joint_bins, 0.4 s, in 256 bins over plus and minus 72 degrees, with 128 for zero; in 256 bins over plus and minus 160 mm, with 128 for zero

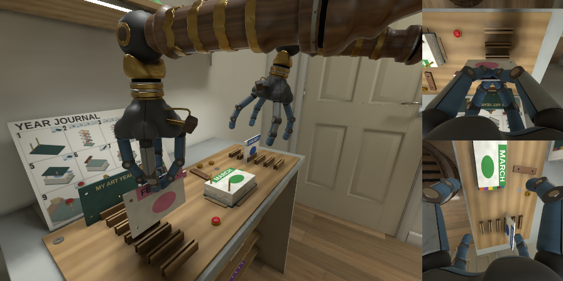R joints 15 -10 -25 105 0 -83 57, 517 -114 1001, 21 10 -97, 67 -74 7, 178, tips 0 -99 179, 99 0 179, 0 99 179, -99 0 179. L joints -12 5 18 86 -2 -90 -51, 575 282 956, 1 0 -100, -71 70 0, 5, tips 0 11 178, 12 1 178, -1 -13 178, -12 -2 179. Torso joints 743. Base. Camera 249 504 1168, 59 -75 -30, -79 -61 -1

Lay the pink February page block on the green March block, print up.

125 116 140 131 150 157 80 233 128 128 128 128 128 128 128 128 128 128 128 128 120 132 123 132 133 111 158 0 128 128 128 129 128 128 128 128 128 128 129 128 128 128 128 128
